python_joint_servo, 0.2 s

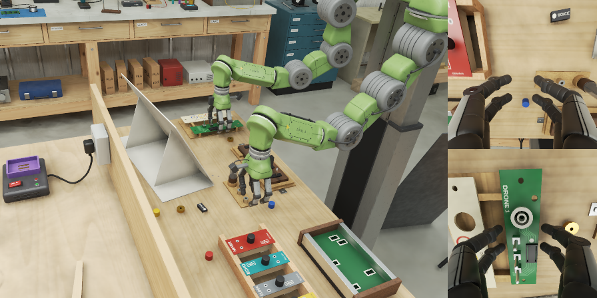R joints 12 -14 59 58 134 129 31, 484 -282 26, 0 1 -100, -1 100 1, 63, tips 18 -40 147, 18 39 147, -18 39 147, -18 -39 147. L joints 2 33 2 78 60 -148 148, 596 218 78, 0 0 -100, 0 -100 0, 36, tips 18 26 147, 18 -26 146, -18 -26 146, -18 26 146. Torso joints 769. Base. Camera 1111 998 837, -38 -75 -54, -91 41 8
right.servo_j([0.209, -0.237, 1.022, 1.004, 2.340, 2.247, 0.546])
right.gripper.move(0.063)
right.move_thumb(0.018, -0.040, 0.147)
right.move_index(0.018, 0.039, 0.147)
right.move_middle(-0.018, 0.039, 0.147)
right.move_ring(-0.018, -0.039, 0.147)
left.servo_j([0.041, 0.581, 0.028, 1.356, 1.045, -2.577, 2.575])
left.gripper.move(0.036)
left.move_thumb(0.018, 0.026, 0.147)
left.move_index(0.018, -0.026, 0.146)
left.move_middle(-0.018, -0.026, 0.146)
left.move_ring(-0.018, 0.026, 0.146)
torso.move(0.769)
base.move(0.000, 0.000, 0.000)

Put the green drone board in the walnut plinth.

right.servo_j([0.208, -0.236, 1.021, 1.005, 2.342, 2.244, 0.549])
right.move_thumb(0.018, -0.039, 0.147)
left.servo_j([0.041, 0.582, 0.027, 1.354, 1.044, -2.575, 2.574])
left.gripper.move(0.037)
left.move_thumb(0.018, 0.027, 0.147)
left.move_index(0.018, -0.026, 0.147)
left.move_middle(-0.018, -0.026, 0.147)
left.move_ring(-0.018, 0.026, 0.147)
